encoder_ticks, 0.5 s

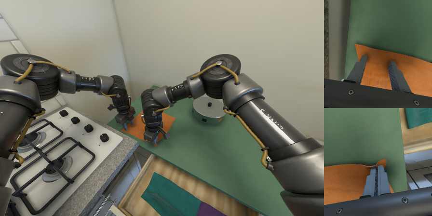R joints 103 -8 -117 93 -61 11 131, 465 31 854, 1 0 -100, -87 50 -1, 2. L joints 105 18 -125 89 -60 15 41, 573 195 859, 0 0 -100, 87 -49 0, 45. Torso joints 684. Base. Head -1 41. Camera 134 -2 1388, 75 -2 -66, -2 -100 0
3225,1957,721,3107,1352,2179,3537,2,3244,2257,620,3059,1369,2218,2512,45,684,0,0,2048,2034,2518

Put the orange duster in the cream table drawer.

3224,1957,721,3105,1353,2179,3536,3,3234,2256,618,3053,1373,2212,2509,45,684,0,0,2048,2034,2518
